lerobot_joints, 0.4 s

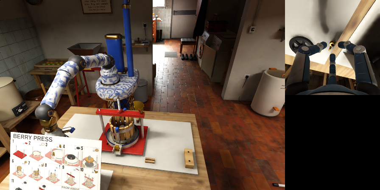R joints 11 67 5 53 -5 60 0, 676 -98 859, 0 0 -100, 99 -11 0, 36, tips 0 -26 147, 23 13 147, -23 13 147. Torso joints 581. Base. Camera 1189 451 1545, -84 -14 -52, -14 99 -3
{"j1.pos": 11.1, "j2.pos": 66.9, "j3.pos": 4.8, "j4.pos": 53.1, "j5.pos": -5.2, "j6.pos": 60.0, "j7.pos": -0.3, "grip.pos": 25, "thumb_x.pos": 0.0, "thumb_y.pos": -25.5, "thumb_z.pos": 147.0, "index_x.pos": 22.5, "index_y.pos": 12.6, "index_z.pos": 146.9, "middle_x.pos": -22.7, "middle_y.pos": 13.4, "middle_z.pos": 146.9, "t1.pos": 581.0, "forward.pos": 0.0, "left.pos": 0.0, "turn_left.pos": 0.0}

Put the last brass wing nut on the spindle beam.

{"j1.pos": 11.2, "j2.pos": 67.4, "j3.pos": 4.8, "j4.pos": 52.7, "j5.pos": -5.2, "j6.pos": 59.9, "j7.pos": -0.5, "grip.pos": 25, "thumb_x.pos": 0.0, "thumb_y.pos": -25.5, "thumb_z.pos": 147.0, "index_x.pos": 21.8, "index_y.pos": 12.5, "index_z.pos": 146.8, "middle_x.pos": -22.3, "middle_y.pos": 13.0, "middle_z.pos": 146.9, "t1.pos": 580.8, "forward.pos": 0.1, "left.pos": 0.0, "turn_left.pos": 0.0}
